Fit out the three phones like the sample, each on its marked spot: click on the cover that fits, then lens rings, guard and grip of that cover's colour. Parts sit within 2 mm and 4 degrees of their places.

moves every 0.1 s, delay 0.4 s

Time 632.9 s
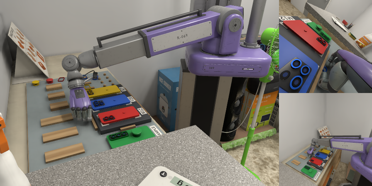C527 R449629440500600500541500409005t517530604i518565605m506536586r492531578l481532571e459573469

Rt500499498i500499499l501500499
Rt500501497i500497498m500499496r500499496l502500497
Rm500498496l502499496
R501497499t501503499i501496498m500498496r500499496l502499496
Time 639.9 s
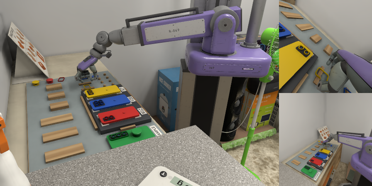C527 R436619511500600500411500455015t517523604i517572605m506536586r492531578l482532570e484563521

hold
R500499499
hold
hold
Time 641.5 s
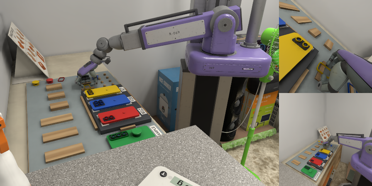C527 R436626512500600500409500459015t517523604i517572605m506536586r492531578l482532570e483570522

Rt500503500i500497500
Rt500507500i501494500
Rt500509500i500495500
Rt500503500i500495500
Rt500500499i500497499l501500500
Rt500501498i501496498m501499497r500499497l501499497
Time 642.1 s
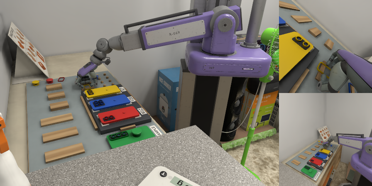C527 R435627512500600500409500459014t518524604i517571605m506536586r492531578l482532570e483570522

R501497500m501499496r500499496l501499496
R501493500t501504499i501495499m500499496r500499496
R501485498i501495499m500499496r500499496l501500497
R502477496t500505499i500494498m500499496r500499496l501500497
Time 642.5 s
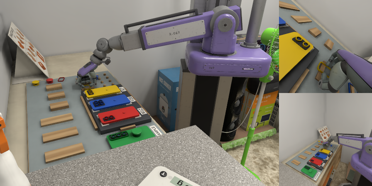C527 R435627512500600500409500459009t517527604i517568606m506536586r492531578l482532570e483570522

R505474487t500506498i501493497m500499496r500499496l501500497
R510477473t500507497i501492497m500499496r500499496l501500497
R515483460t500508496i502492496m500499496r500500496l501500497
R518492454
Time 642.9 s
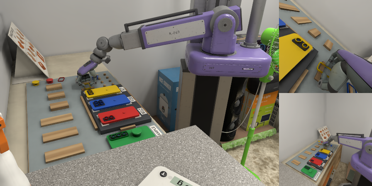C527 R436624512500600500409500459008t518527604i518566605m506534582r492530574l482531566e483568522

R517498456t500509496i502490495m500500496r500500497l501500498
R514500461t500510496i501489495m500500496r500500496l501500498
R510503473499500500500
R506508486
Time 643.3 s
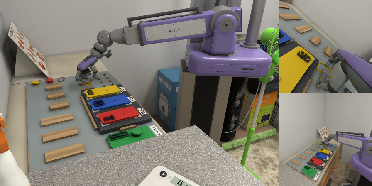C527 R439615503500600501409500459007t518528604i518566605m507533576r492529569l483531561e487561514

R502510496m500500498r499500497l500500499
hold
hold
hold
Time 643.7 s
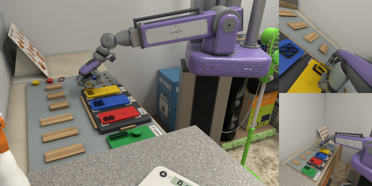C527 R445615488500600501409500459007t518528604i518566606m507533572r492529566l483531558e493560502

R500500500499500502500
R500501500499500504500
R501502500498501504500
R501504500498501503500
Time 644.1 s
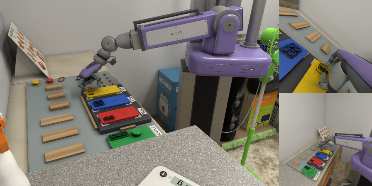C527 R445618487500600500409500459007t518528605i518566606m507533570r492529564l483531557e493563501

R501504500499500502500
R500503500
R500502499
R500502499
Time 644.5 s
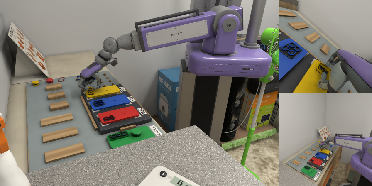C527 R445619487496600498409495459007t518528605i518566606m507533570r492529564l483531557e495564502

hold
R501501500
hold
hold
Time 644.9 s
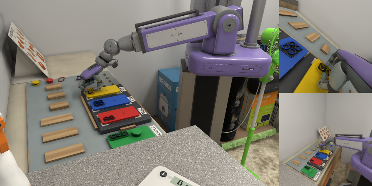C527 R445620487495600497409494459007t518528605i518566606m507533570r492529564l483531557e496565502

hold
R500503499t500514494i503485491
R500506499t501516492i504482489
R500508499
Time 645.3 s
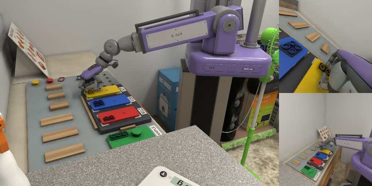C527 R445621487495600497409494459007t518528604i518566606m507533570r492529564l483531557e496566502

R500510499
R500511499t501517493i503482491l501500500
R500512499
hold
R500510499
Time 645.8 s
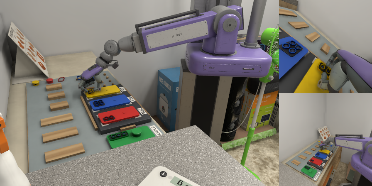C527 R445621487494600497409494459007t518528603i518567605m507533570r492529564l483531557e496566502

R500507499
R500504499
R500501499
R500498499
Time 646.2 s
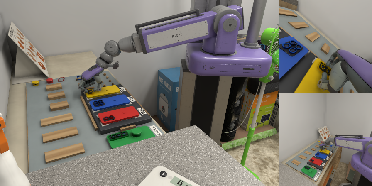C527 R445621487494600497409493459007t518528602i518567604m507533570r492529564l483531557e496567502

R500498500
hold
hold
hold
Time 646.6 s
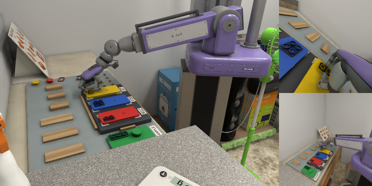C527 R445621487494600497409494459007t518528604i518567605m507533570r492529564l483531557e496566502

Rt501515493i503484491
Rt501514494i503486492
Rt501513495
Rt501512495i502487493
Ri501488494
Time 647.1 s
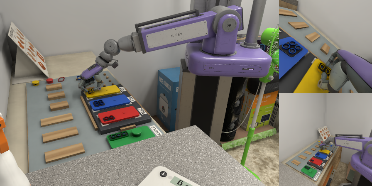C527 R445620487495600497409494459007t518528604i518566606m507533570r492529564l483531557e496566502

Rt501511495
Ri501489494
R500500499500501500500
R500500499500502500500t500510495i502489495
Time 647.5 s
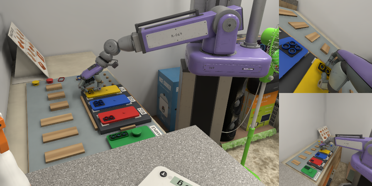C527 R445620487495600497409494459007t518528605i518566606m507533570r492529564l483531557e496566502

R500500499500503500500
hold
hold
R500500500
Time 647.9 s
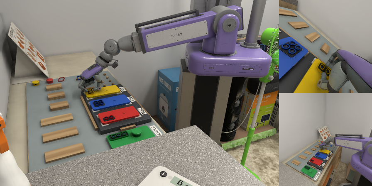C527 R445620487495600497409494460007t518528605i518566605m507533570r492529564l483531557e496566502

hold
hold
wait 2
R501501500
hold
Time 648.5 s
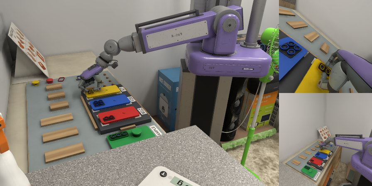C527 R445620487495600497408494462007t518528604i518566606m507533570r492529564l483531557e496566502

hold
hold
R500500500500498500500
R500500500500497500500
R500501500500497500500
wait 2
R501500499500499500500
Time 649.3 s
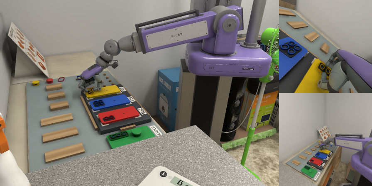C527 R445621487495600497408494461007t518528604i518566606m507533570r492529564l483531557e496566502

R501500499501498500500
hold
R500501500500499500500
hold
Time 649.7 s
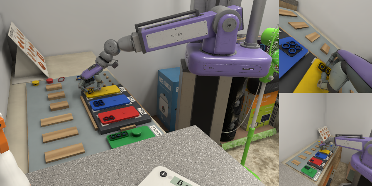C527 R445621487495600497409494459007t519528604i518566606m507533570r492529564l483531557e495566503

hold
hold
R500504499t500515493i503484491m500500501l501500501
R500508500t501521489i504479487
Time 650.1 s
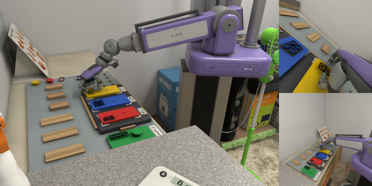C527 R445621487495600497410494457007t519528604i518566606m507533570r492529564l483531557e495566503

R500511500t501522489i504479486
R500513499m500500499
R500514499t501521491
R500515499l501500500
hold
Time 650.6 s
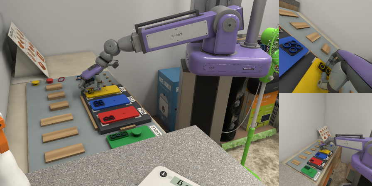C527 R445621487494600497410493457007t519528604i518567605m507533571r492529564l483531557e495566503

R500513499
R500509499
R500505499
R500501499
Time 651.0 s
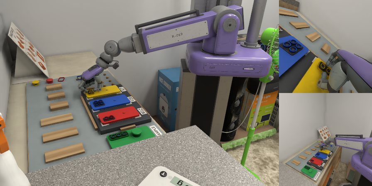C527 R445622487494600496410493458007t519528602i519567603m507533570r492529564l483531557e495567503

R500497499
R500497499
hold
Rt500521489i503478486
hold
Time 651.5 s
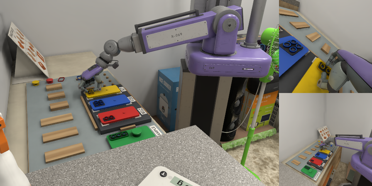C527 R445621487494600497410494457006t519528604i519567605m507533570r492529564l483531557e495567503

hold
Rt500511495i501488494
R500500499t501500500i501500500r500500501l500500501
R500501499t500499500i500501500r501500500l501500500
R500500500r500500499l501500500
R499493501501501499500t500498500i500502500r500500499l500500499
R496487505501501498500i500503500
R485488515501503498500t499497500i499504500m500501507r499500503l500500502
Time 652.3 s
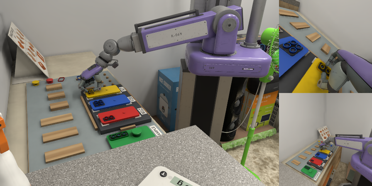C527 R445621487495600497410494457007t519528605i519566605m507533570r492528565l483531557e495566503

R474494527501505498500m500502509r499501509l500500508
R465499536502507497500t498498500m500502509l500501510
R462500539502507498500i499501500m500502508l500500505
R461501541501508499500m500502507r500501503l500500505
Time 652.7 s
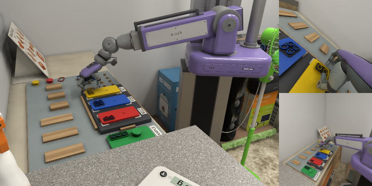C527 R443618489496600498409496458010t519526605i519569605m507533570r492528564l482531556e494564503

R461501541500508500500m499501506r500501503l500500505
R462501541500508500500r500501503l500501505
R462501540501508500500r500501503
R462501541501508501500
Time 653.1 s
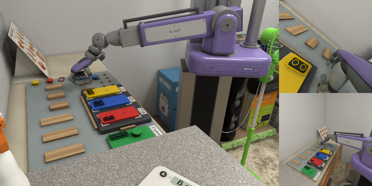C527 R430617503500600500406500466015t517524605i517572605m507535582r492529573l482531565e481562512

R462501541501508501500
R462501540501508501500l500501501
R463502539501507500500
R468508534501506500500
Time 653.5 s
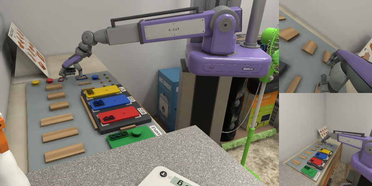C527 R414618520501600499403500477015t517524605i517572605m506536587r492531578l482532570e466563524

R475514527500505501500
R487517514500503501500
R496515505
R501509500
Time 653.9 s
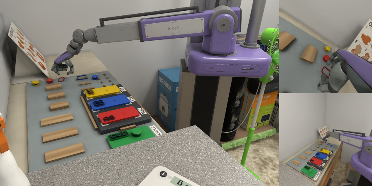C527 R399619536501600500401501487015t517524605i517572605m506536587r492531578l482532570e452564535

hold
hold
hold
hold
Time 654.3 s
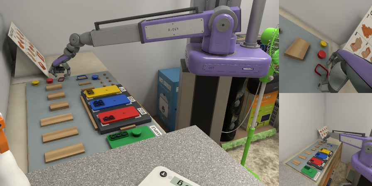C527 R393626542500600499400500491015t517524605i517572605m506536587r492531578l482532570e445570541

hold
R501498498
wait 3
R502503499
R502506499
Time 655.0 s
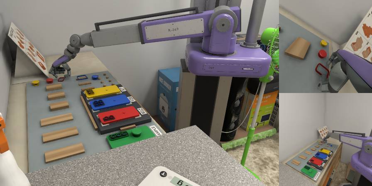C527 R394626542500600500400500491015t517524605i517572605m506536587r492531578l482532570e445571541

R502507499
R501505500
hold
hold
